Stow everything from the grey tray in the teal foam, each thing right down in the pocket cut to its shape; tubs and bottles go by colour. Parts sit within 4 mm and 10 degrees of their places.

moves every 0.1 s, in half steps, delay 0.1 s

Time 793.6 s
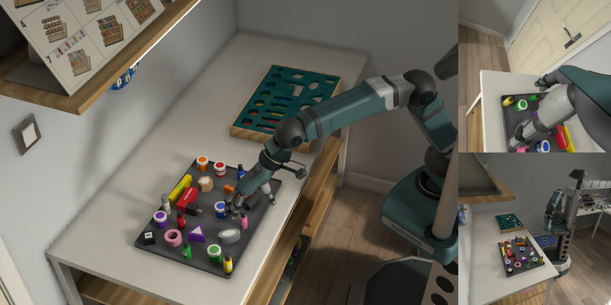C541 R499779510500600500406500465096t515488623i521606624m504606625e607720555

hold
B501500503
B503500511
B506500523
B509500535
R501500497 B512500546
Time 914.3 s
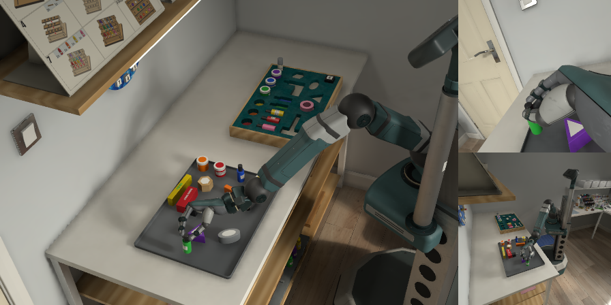C541 R452807519448548429415485551009t515533624i521558626m504557625e574739563

R536446581509508484500m500498499
R541462596510512481500t502509498
R543476599510512479500
R544488603510512479500
R545492605510514479500
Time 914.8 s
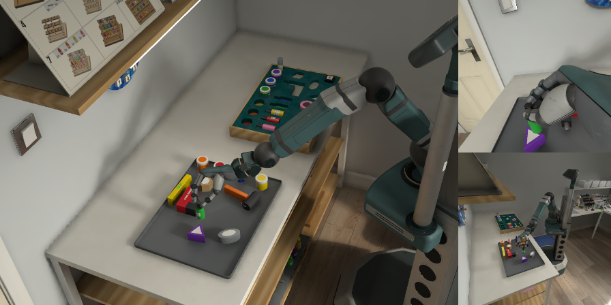C541 R463798543451562438419494558009t514532624i521558625m504556624e588726572

R545494605509514478500
R543496606507514478500
R543498606507514478500
R543498608507514478500
R543496608504516477500
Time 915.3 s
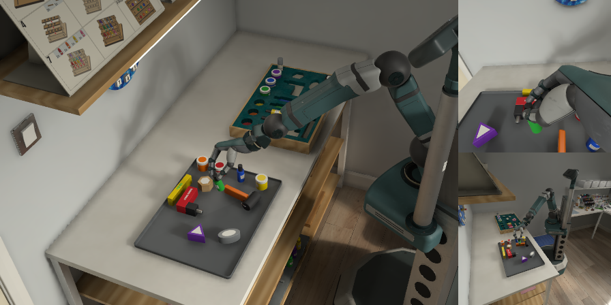C541 R474798570456574448427504568009t514532624i521558625m504556624e598719580

R543496608504516477500
R542496608504516477500
R542496610503516478500
R542496610501518478500
R544498609500516477500t503510497m500499500
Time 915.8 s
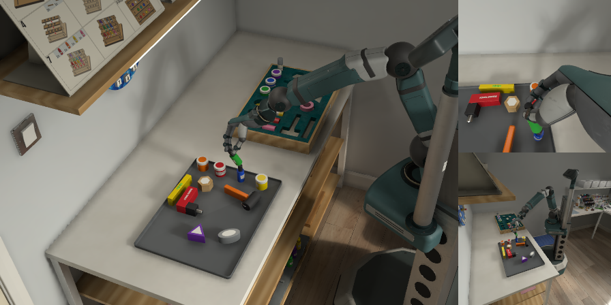C541 R486797597464582456439516578009t514532624i521558625m504556624e605717585

R544498609500516477500
R542496610498516477500
R543498612496518478500
R543498612496518478500
R545498611494518479500
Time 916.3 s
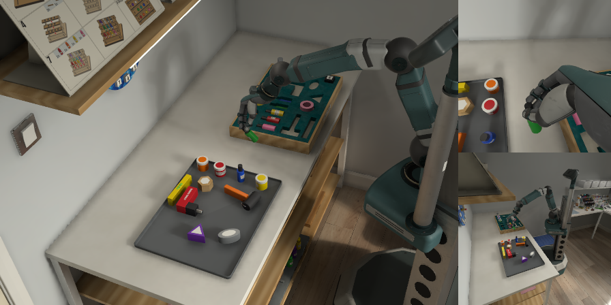C541 R497797624475587458456528585009t515533624i521558626m504556625e605718592

R544498609494516479500
R545498611492516479500
R544498609492516479500
R544498609491516482500
R545500611491516482500
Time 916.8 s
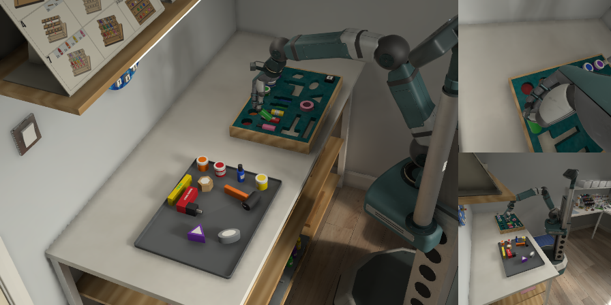C541 R508796651485588455476540588009t515533624i521558626m504556625e600722602

R546504609489516483500
R545508605488516483500t503508498i499493498m500500499
R540516598488514485500t503509498
R537528591489512487500t503508498m500500501
R530546572491508488500t503506499i500494498m500500501
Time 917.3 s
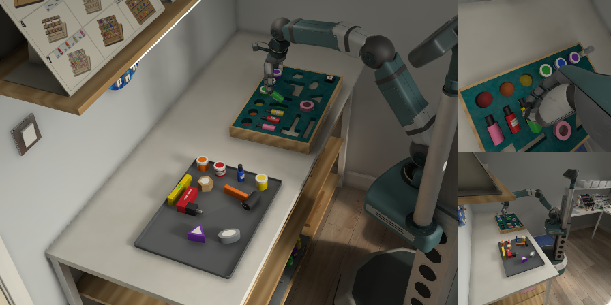C541 R519799677491585448494551586009t515533624i521558626m504556624e594732618

R523558551493506492500t503506498
R512556528
R504544511
R501522502
R500508500
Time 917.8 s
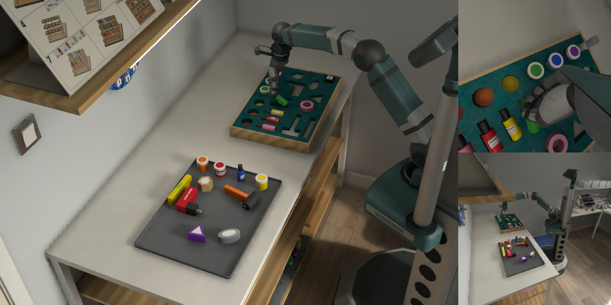C541 R522810684493584446498554584009t516533624i521558626m504556625e591738625

hold
hold
R500500500499496498500
R500502500496492495500
R498506501493486492500
R496508501493484492500
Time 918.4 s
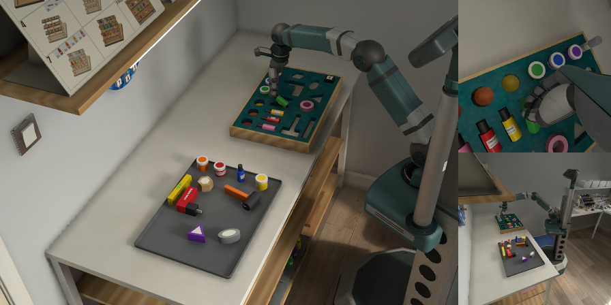C541 R522811684497583444496556583009t516532624i521558626m504556625e590741626

R498512501494486494500
R499516498496490495500
R499520498
R500520500t501505499i499495498
R502512499t500502500i500498500
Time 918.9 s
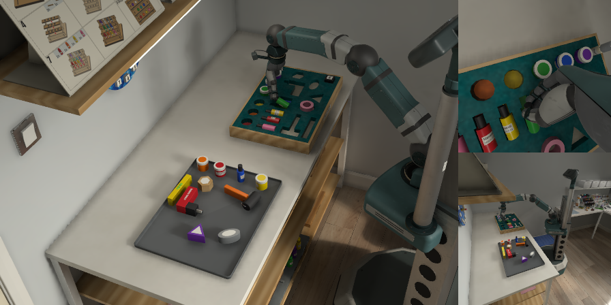C541 R522815684505580441491559580009t516532624i521558626m504556625e587745629

Rt500499500i500501500m500502500
R506502498t500497500i500503500m500504501
R506502500t500496500i500503500m500505501
R507500502500502500500i500502500
R510500503t500501500
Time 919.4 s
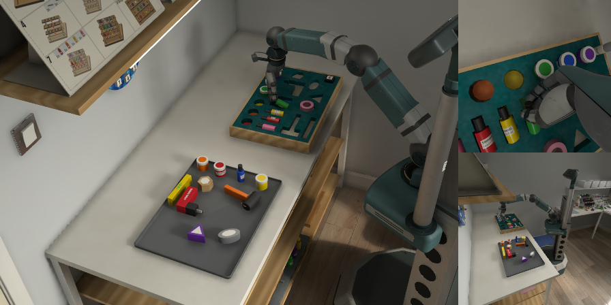C541 R522816684505581441491559580015t516530624i521562626m505557624e587745629

Ri500502499m500504500
Rt499501500
Rm500503500
hold
hold
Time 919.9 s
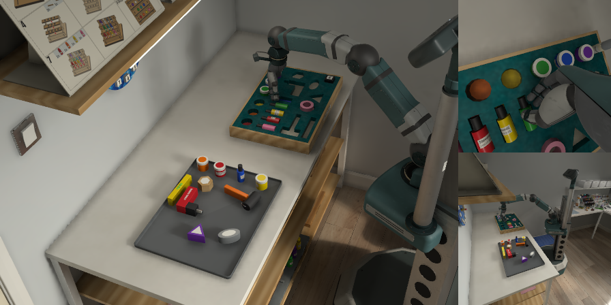C541 R524816684505581441492559580019t515530624i521564625m504564625e588744629

R499482498i500499500
R498464494501500502500t500494500i500505500m500506500
R492452473507500508500
R483452449514498514500
R475460420519496523500
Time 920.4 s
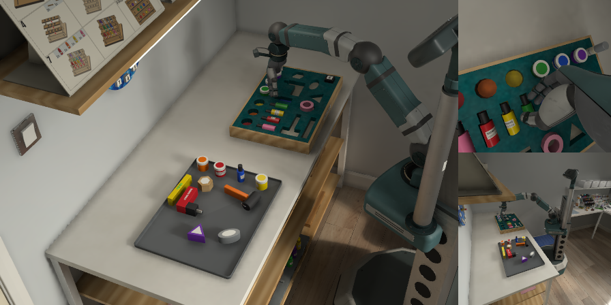C541 R522808679501584445489555583029t515525624i521569625m504569625e591737622

R470476405523496528500
R469488398522496532500
R469492398521496535500
R470492400519494536500
R469492398517494536500
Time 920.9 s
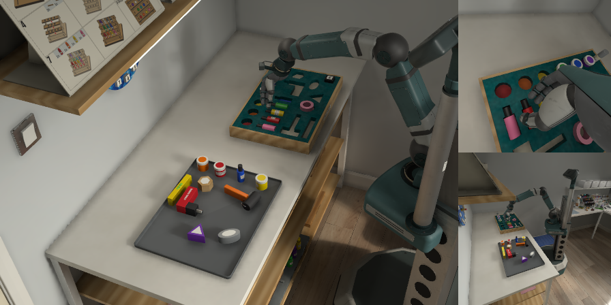C541 R513804655478590462473532591030t515524624i521569625m504570625e604720601

R467494399515492535500
R468496401511492536500
R469496403509492537500
R469496403508490540500
R467496403506490540500
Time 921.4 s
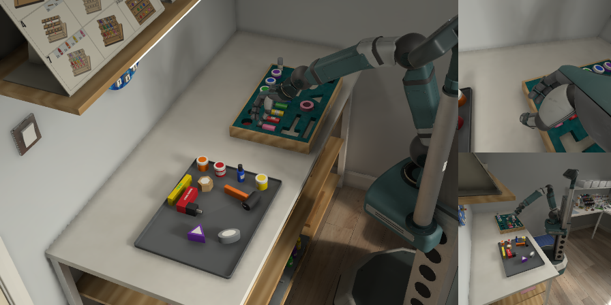C541 R504802631452582469459510591030t515524624i521569625m504570625e614714590

R468496405504488539500
R468496405501488538500
R468498407501488538500
R468502407499486539500
R470506411497486537500
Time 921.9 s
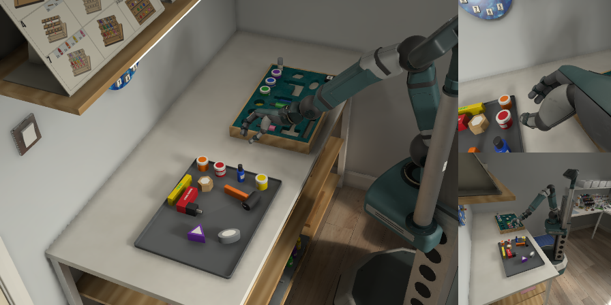C541 R496801610432565465450494586030t515524624i521569625m504570625e613714586

R474520422495488534500
R478536440495490527500
R487544464497494516500
R494540483
R500524494
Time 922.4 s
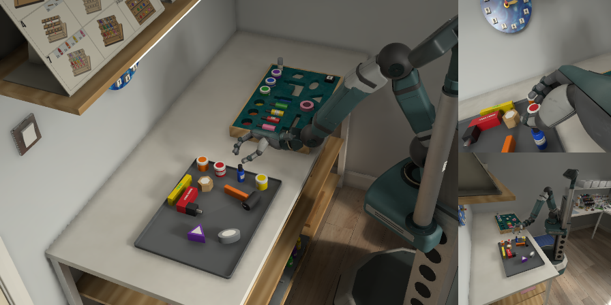C541 R491809594423547458445484582030t515524624i521569625m504570625e599719586

hold
hold
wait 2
R501514497
R505528496501500502500t500504499i500497499m500499500
R503536497t500505500i500495500m500496500
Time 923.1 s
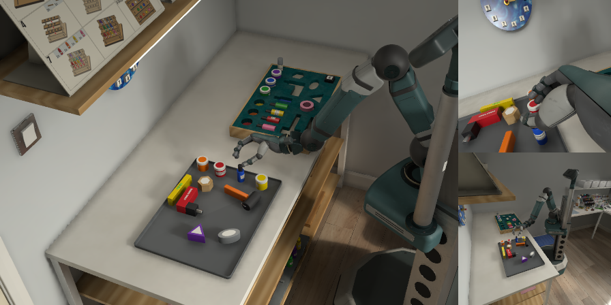C541 R491811594423547457445484582030t515524624i521569625m504570625e595721586

R501534497500500500500
R499522498i500497500m500496500
Rt500503500i500495500m500496500
Rt500504500m500496500
Ri500496500m500496500
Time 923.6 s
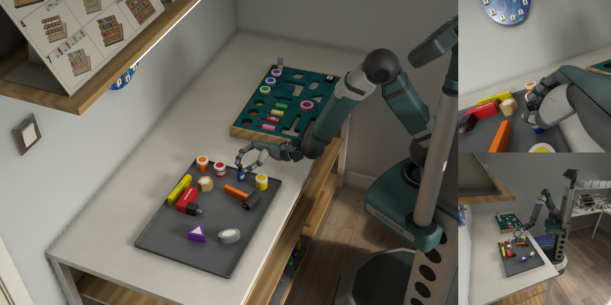C541 R491817593423547457445484582018t515530624i521563625m504564625e591723587

Rt500504500i500495500m500496500
Rt500504500i500495500m500496500
Rt500499500i499500500m500496500
Rm500496500
Ri500501499m500498500
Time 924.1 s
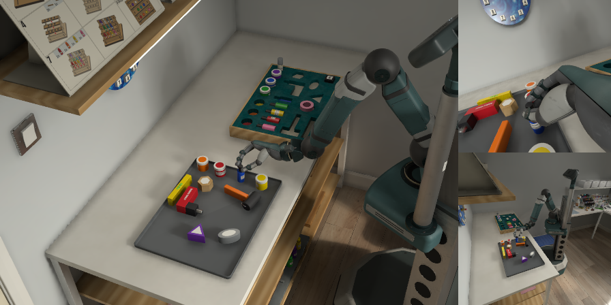C541 R491817593423547457445484582012t515532625i521560626m504558625e592723587

Rt500506499i500495499m500501500
R500498500t500511497i500492498m500500499
R500482500t500508498i500494499
R501464504t500505499i500495499
R509444518500504494500t501506499
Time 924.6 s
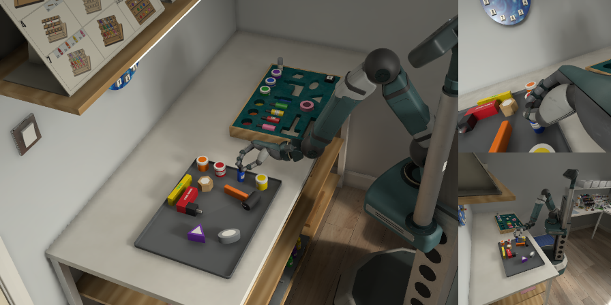C541 R491815593423547457445484582010t515533624i521559626m504558625e595721586

R514436539502508487500t502507498i499494498m500498499
R524444566502512476500t502509498
R530464589503516467500i499494498
R535480602502516463500
R535488607502516463500t502510497i500493497m500498499
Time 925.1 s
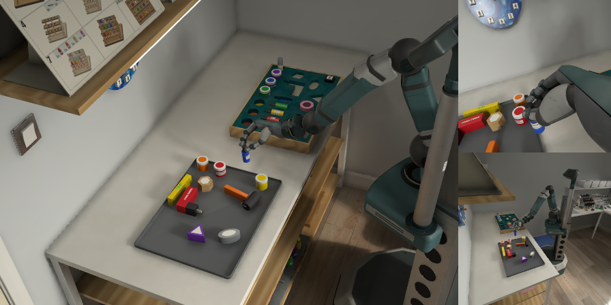C541 R497803608429561465450493587010t515533624i521558626m504558625e612714586

R535492608499516462500t502511497i500492497m500497499
R536494610496516461500
R537494612495516462500
R537494614493514462500
R536494617491514463500
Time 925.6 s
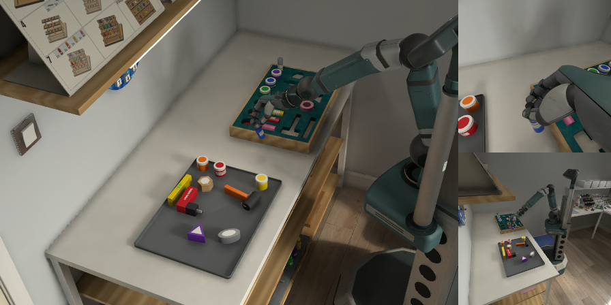C541 R506802635449581471463510592009t515534624i522558625m504558625e614714591

R537496619489514464500
R537498619485512465500
R539498618483510464500
R539496618481510466500
R541498619479510467500
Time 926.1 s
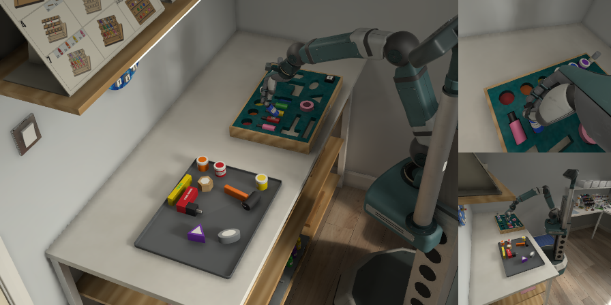C541 R516801664473589464480532593009t515534624i522558625m504558625e604721606

R540502615478508470500
R536510610477506472500
R530528593481504477500
R523546570486504484500
R514548539493502492500
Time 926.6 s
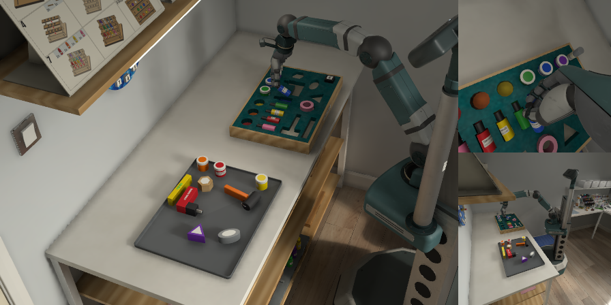C541 R525805690492585448495551586009t515534624i522558625m504558625e593740628

R505540515497500497500
R501522502
hold
R500500500
Rt503511497i499492497m500498499
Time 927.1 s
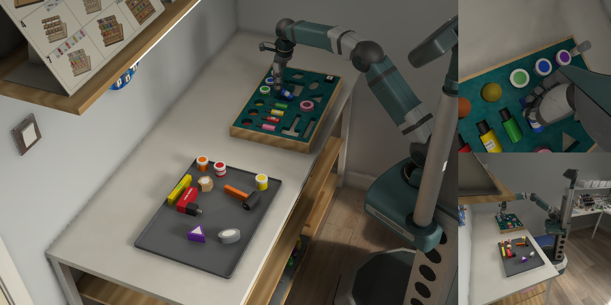C541 R527812694494584446497554584009t515534624i522558625m504558625e592743630

R500500500
R500502500497502499500
R498504501494502496500
R496510501494502494500
R496516501
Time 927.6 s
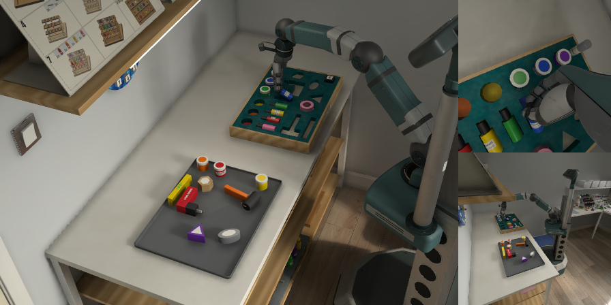C541 R527812694495583444499556583009t515534624i521558625m504558625e590745632

R500520500497502499500
R502520499t502508498i499494498m500499500
R502512499500500500500t501503499i500498499
Rt500499500i500501500m500501500
R506500498t499497500i500503500m500504500
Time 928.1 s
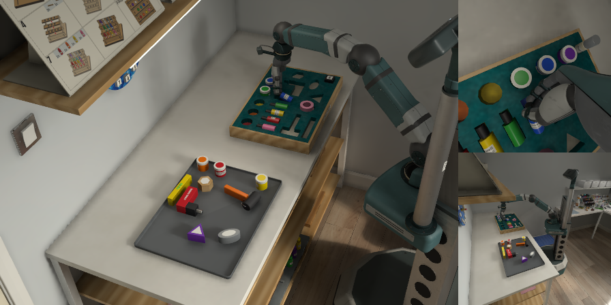C541 R526816694495582443500557582010t516533625i521559625m504557625e590746632

R506500500t499496500i500504500m500505500
R508500504
R508500505500502500500m500504501
Rt500500499
R500500500t500501500
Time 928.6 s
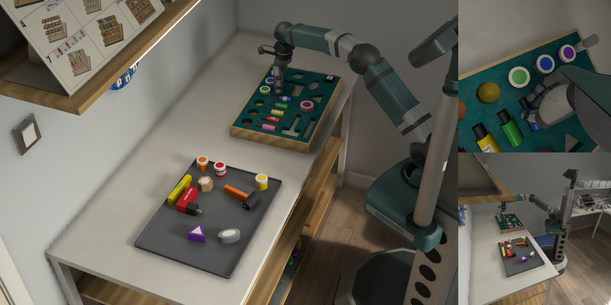C541 R528816695495582443501557582019t515529625i521563625m504563625e590746633

hold
hold
R500482500
R496464495500498500500t500494500i500506500m500506501
R485454482503490501500t500482500i500518500m500517501
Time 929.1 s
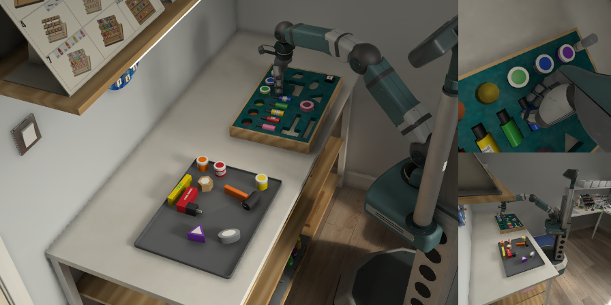C541 R527814694495582443501557582019t515530625i521563625m504563625e591745632

R472458465506480504500m500517500
R458470449508472505500
R450482439511466507500
R445494437511462507500
R446496434511462507500
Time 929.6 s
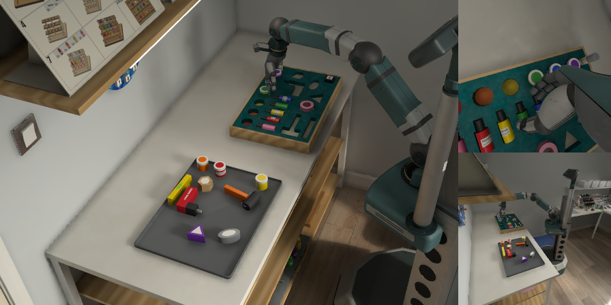C541 R518806683503586449480551584054t515512625i521581625m504581625e589739624

R446500433511464507500
R446500433512464509500
R444500433512464509500
R444498433514462508500
R445500431514462508500
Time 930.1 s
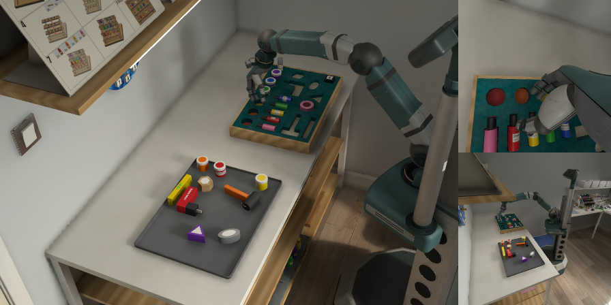C541 R505806667513591461450540577054t515512625i521581625m504581625e586735614

R447500430514464508500
R445500431512464509500
R445500431514464508500
R445500431514464508500
R446500428514464508500
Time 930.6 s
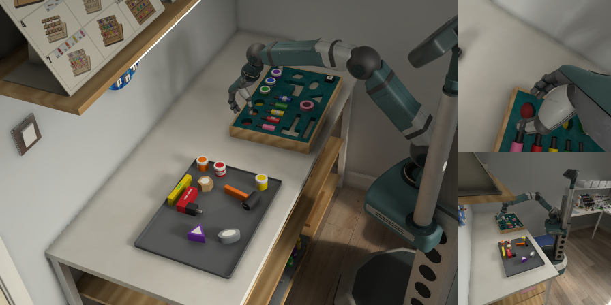C541 R492807652517595475426529561055t515512625i521581625m504581625e584734608

R446500428514464510500
R444500429514464510500
R444500427514466510500
R444502427514466510500
R445502426515464512500
